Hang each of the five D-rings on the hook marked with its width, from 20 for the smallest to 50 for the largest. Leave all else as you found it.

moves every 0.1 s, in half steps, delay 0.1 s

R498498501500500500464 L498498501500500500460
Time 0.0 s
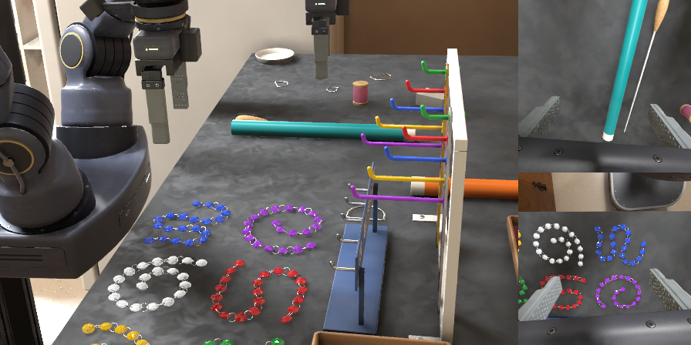C526 R466591485500600500510500599110e388525487 L520598561500600500510500599110e458533608

R514506506498492501500 L499504521500500500460
R541518510492482502500 L501512549500500500460
R567526517487468505500 L502518582500502500500
R589532524483456506500 L503522611500504500460
R598530528482448509500 L504524626500510500460
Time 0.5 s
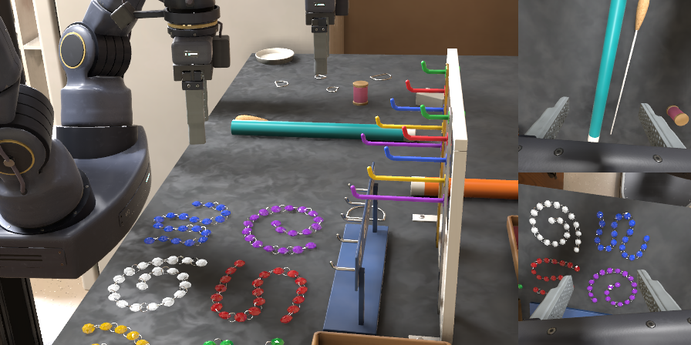C526 R477595487497600493492507599074e398524488 L521601574500600500512500599080e457531614

R598526528481446512500 L505524628500518500466
R593522529481448512500 L504524626500524500500
R591522528482448514500 L503524629500526500500
R586520528483448515500 L503522624500528500500
R587520525485448519500 L504522626502528499500
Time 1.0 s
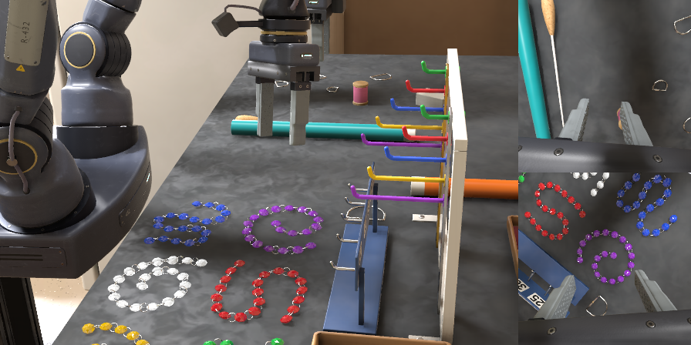C526 R504603495492596474443518581074e430527494 L523608609500600499531501595039e451529631

R590520526484450522500 L504524626502528499500
R592522527484450522500 L504524626500528500500
R582540514485452523500 L504526622500528500500
R566566498486454525500 L503530620502526499500
R542574485488460524500 L501538598502520499500
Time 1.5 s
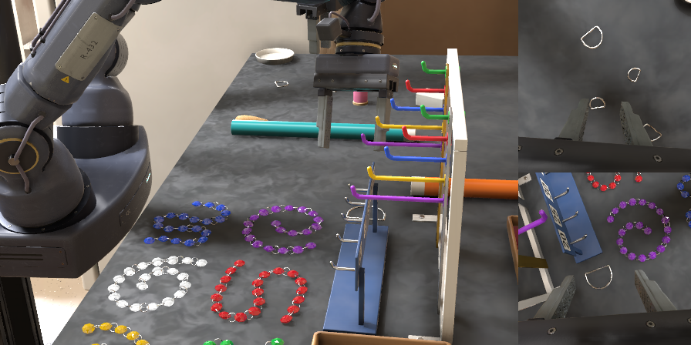C526 R528612500488589456410509543074e458541506 L524616644500600499555501583039e449532642

R514562479491472518500 L501544558500514500500
R499540480496484509500 L498532523500508500500
L498512505
R498500496499498498500 L497500499502500499500
R497498499
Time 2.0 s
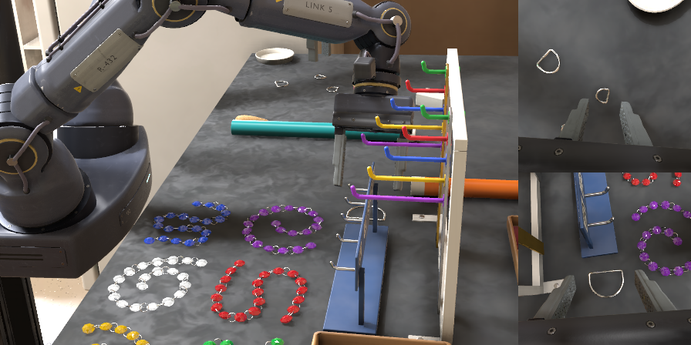C526 R532623497486585449403500525074e467550508 L525624655500600499563501578039e452535647

hold
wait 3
R496498497 L496496497
hold
hold
hold
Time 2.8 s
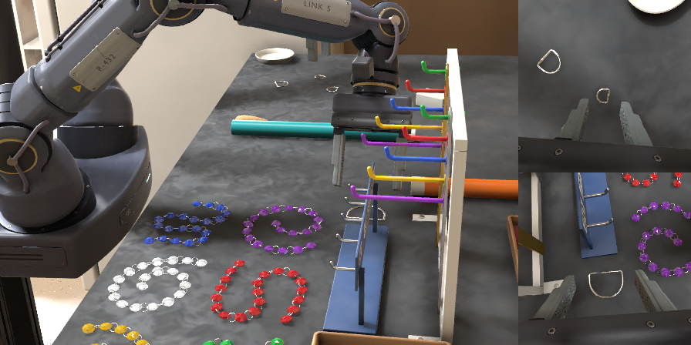C526 R531623497487585449403500525074e466549508 L525623655500600500562500578039e452535647

R495518491500498500500 L497522495500510500500
R492538484 L496542493500518500500
R491540482500498500500 L497542495500512500500
R494530483 L497532499
R495520487 L497522499
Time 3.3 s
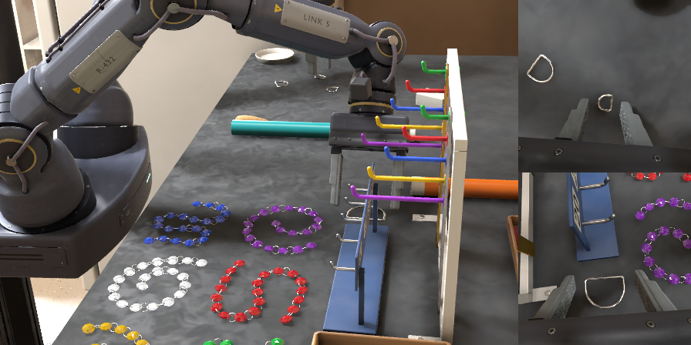C526 R530630494488585448403500524074e467550507 L524631654500600500569500573039e454537648

R496516493 L497516499
hold
R497502499 L497500499
hold
hold
R497502499500500500476 L499498498500502500475
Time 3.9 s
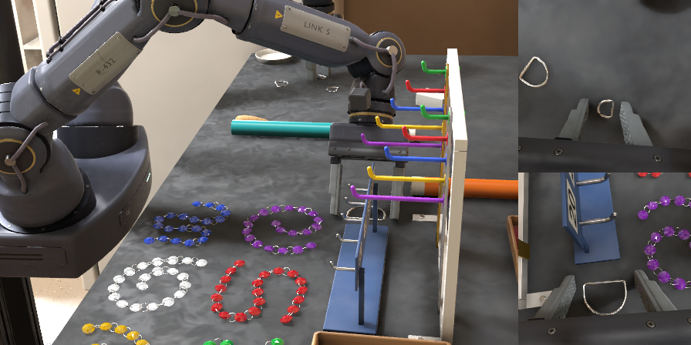C526 R530633493488585448403500523074e467551506 L524634654500600500569500573039e456538648

hold
R497500499
hold
hold
hold
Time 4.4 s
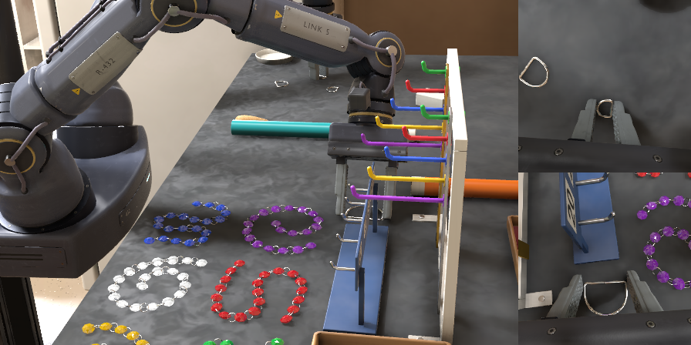C526 R530633493488585448403500523055e467551506 L524634654500600500569500572020e456538648

hold
R499500498502500499493 L497498499500500500492
hold
hold
R497500499500500500504
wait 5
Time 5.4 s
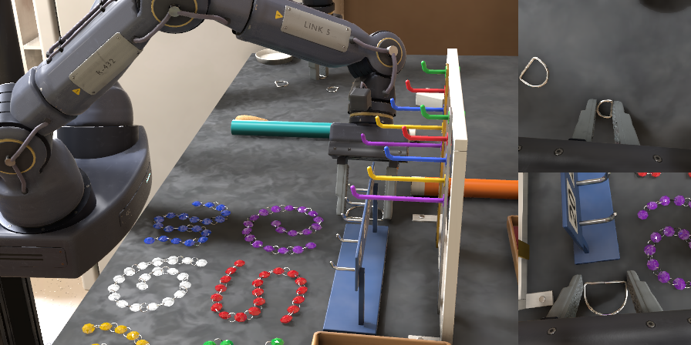C526 R530633493487585449403500524055e467551506 L524634654500600500569500572020e456538648

R499480507501502497500 L498474487499498498500
R500456513501506493500 L496448471499498494500
R498430519503514483500 L491440435496496488500
R495418521505520475500 L486452402493494486500
R489416517506524472500 L485468384492494484500
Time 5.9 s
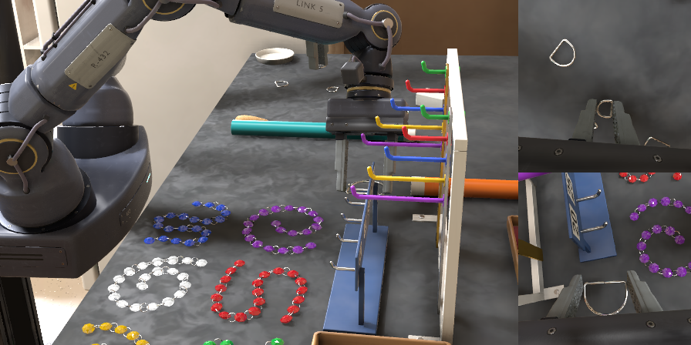C526 R530622496492587451405508531055e464547507 L523625644506600498567498574020e450533646

R482420509508528471500 L485480379492494484500
R466436495510528472500 L485486379491494482500
R449456479510528472500 L484490380490494480500
R439478468510528472500 L483490376488494481500
R439498460511528474500 L485488375488492481500
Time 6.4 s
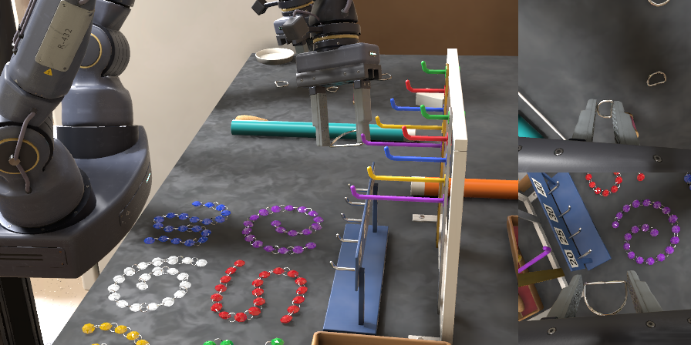C526 R521605495505591459422529555055e447533502 L519620611523597490562493578020e441527640

R440508454514530475500 L485490375487492480500
R444510452514528475500 L485492379487494480500
R448510450514528475500 L484490378487494480500
R450510447515530477500 L484490378487492480500
R453512443518530477500 L484492378485492480500
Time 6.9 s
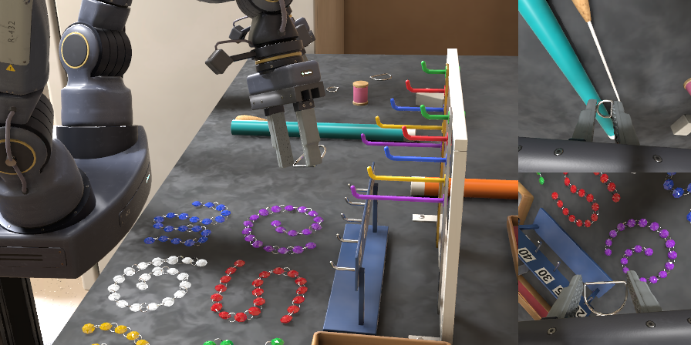C526 R506608482517593467449537578055e425526492 L516618576542589482555491583020e440525632

R456512441518530477500 L485490379485492480500
R460512440518528477500 L484490380485494480500
R462512439519528479500 L484490380485494480500
R467512436519528479500 L485490379485494480500
R472512431521528480500 L485490379485494480500
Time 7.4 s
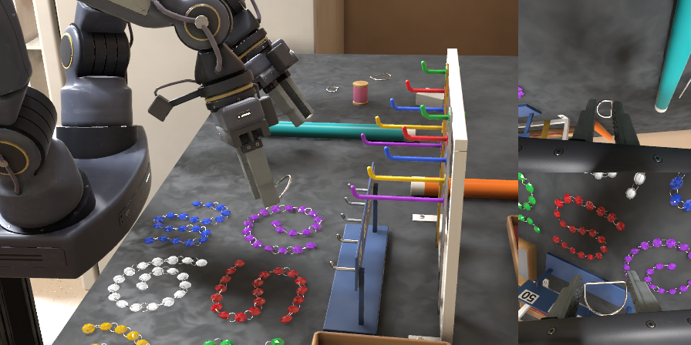C526 R495611465529593478481529594055e409524488 L512616542558577475548492587020e439523609

R478514426521530480500 L484488380485494480500
R487514421522530482500 L485488379484494481500
R502516420522528482500 L486490381485494483500
R516516422521526485500 L488490380487496484500
R525512444517520489500 L494490379487496484500
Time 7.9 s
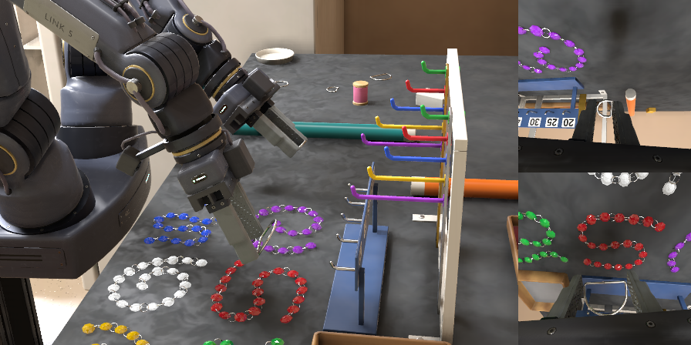C526 R492616444541590488512508599055e408525486 L508613508572562469542496591020e428529579

R527508475512512492500 L502492389487496484500
R517502494 L513496419489498488500
R504498500501502497500 L523500448494498492500
L519500479
hold
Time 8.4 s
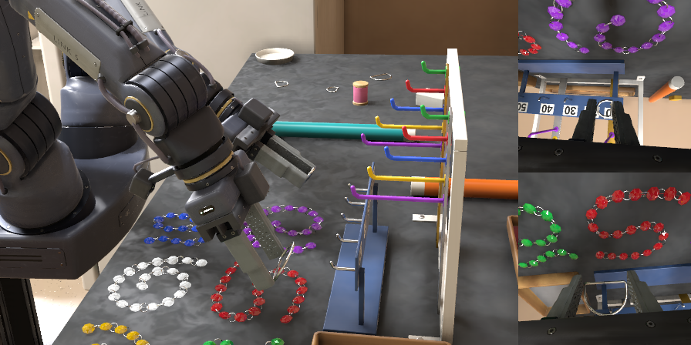C526 R497618437544589491520500598055e415527482 L511613484579552467539499592020e425542560

L499498503
hold
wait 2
R498498505 L498498505
L499498507
hold
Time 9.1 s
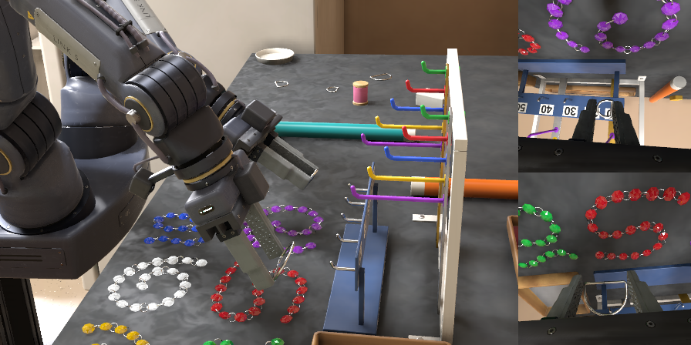C526 R497618437544589491520500598055e415527482 L511613484579552467539500592020e425543559

hold
R527502500 L512498501
R555506497 L527500500e527508500
R554508495 L537504497e535512498
R534506496 L537506497e533514494
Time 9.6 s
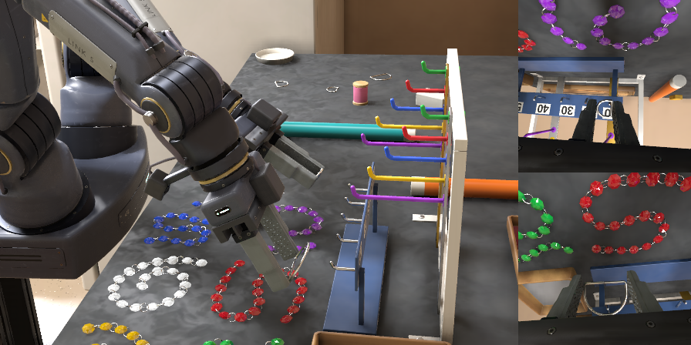C526 R503619437544589491520500598055e420529481 L514613485579552467539500592020e428543559

R521506498 L532504497
R517508498 L529506496
R513512498 L522508495
R509514500 L519510497
R504510503 L513512500
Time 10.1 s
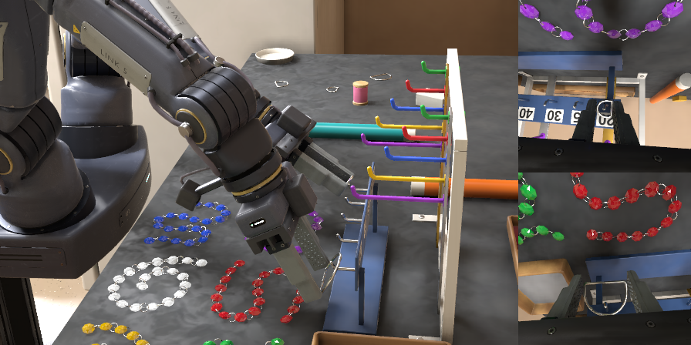C526 R510622436544589491520500598055e427532479 L524616483579552467539499592020e436547558

L508514503
L504508503
R498496501
hold
hold
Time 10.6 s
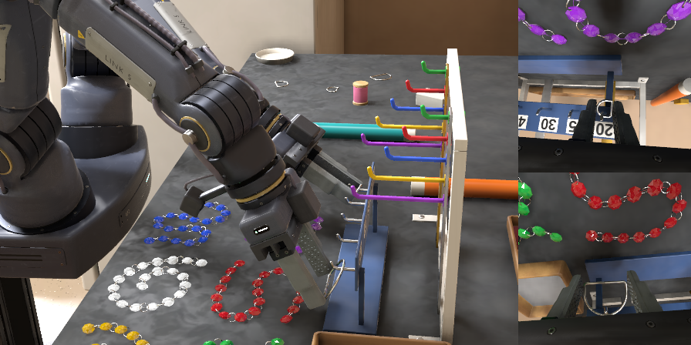C526 R511624436544589491520500598055e428532479 L526618483579552466539500592020e437549556

R499498503500500500510 L499498503500500500510
R499498503500500500509 L499498503500500500509
hold
hold
hold
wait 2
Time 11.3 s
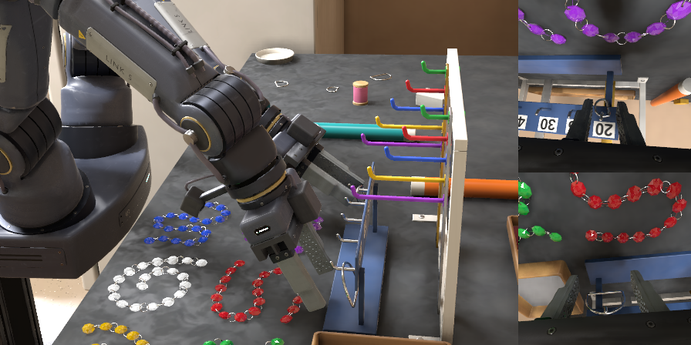C526 R511624436544589491520500598064e428532479 L526618483579552467539499592029e437549556

hold
hold
hold
R495496503500500500540 L494496505500500500513
R484490504500500500540 L476486519503502501500
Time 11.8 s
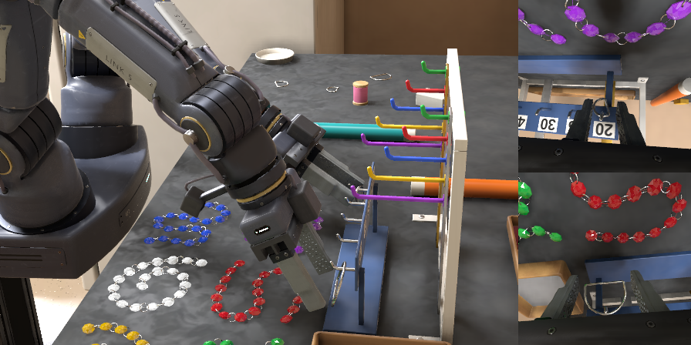C526 R511624436544589491520500598064e428532479 L526618483579552467539499592029e437549556

R471482506500500500540 L457478540507506501500
R458472506500500500540 L459478577516510505500
R453464500500500500540 L474486612527514509500
R461458482500500500533 L492494630532518510500
R474456466500500500500 L502502631533520512500
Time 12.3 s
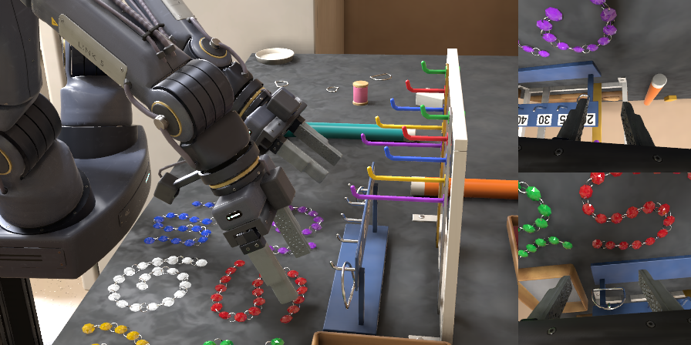C526 R504619436544589491520500598084e420529481 L519615495575557467545492589042e434537569

R482456455 L510506634534522514500
R486456455 L511506631534524514500
R487456453 L510504634535528516500
R488456455 L509504632533530517500
R488454455 L511506636533532517500
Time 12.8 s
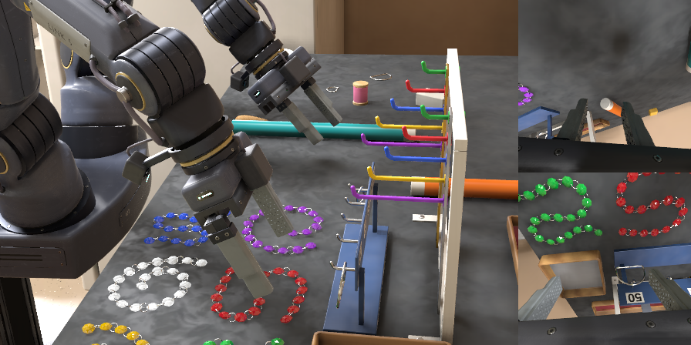C526 R498607424544589491520500598110e417529480 L521615534560576474566471569042e446527601

R491454455 L511506636531532518500
R493462465 L510504634531534520500
R498474479 L511504631529534521500
R500486491 L513504630525534519500
L510506634523536519500
